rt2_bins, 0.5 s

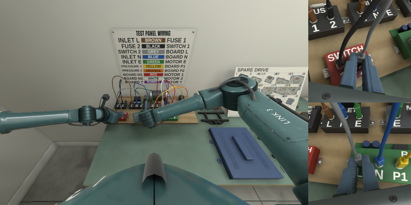R 505 67 54, 68 21 -70, 28 -96 -1, 10. L 506 194 54, 61 -36 -70, -50 -87 0, 10. Base. Head 0 43. Camera 112 0 517, 73 0 -68, 0 -100 0

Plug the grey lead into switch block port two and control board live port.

0 126 128 131 127 128 128 198 126 129 131 128 127 128 198 128 128 128 128 128
